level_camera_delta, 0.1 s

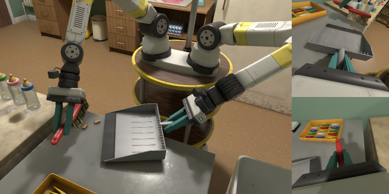R -257 527 502, -6 71 -70, -100 -1 8, 22. L 101 576 588, -75 66 -6, -8 0 100, 22. Camera 1475, 2 60 80, 100 -4 0

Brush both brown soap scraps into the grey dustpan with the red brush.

R486511503500505500478 L487504487500514497478
